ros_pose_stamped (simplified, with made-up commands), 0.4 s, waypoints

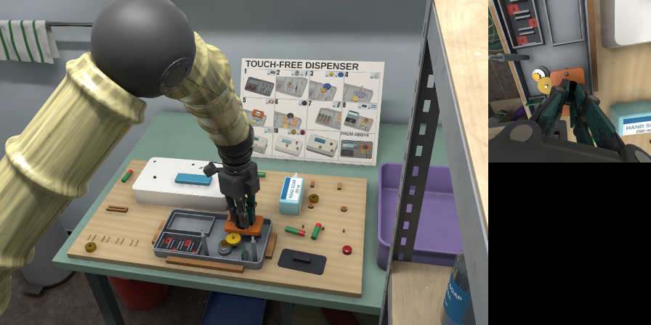R 579 -619 89, 0 0 -100, 82 -58 0, 13. Base. Camera -253 -736 866, 80 10 -59, 6 -99 -8
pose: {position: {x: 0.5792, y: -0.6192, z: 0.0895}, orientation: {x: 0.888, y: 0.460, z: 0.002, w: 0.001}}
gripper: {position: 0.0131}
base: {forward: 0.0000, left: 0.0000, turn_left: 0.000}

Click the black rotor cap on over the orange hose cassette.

pose: {position: {x: 0.5781, y: -0.6193, z: 0.0887}, orientation: {x: 0.888, y: 0.460, z: 0.002, w: -0.001}}
gripper: {position: 0.0285}
base: {forward: 0.0006, left: 0.0000, turn_left: 0.000}
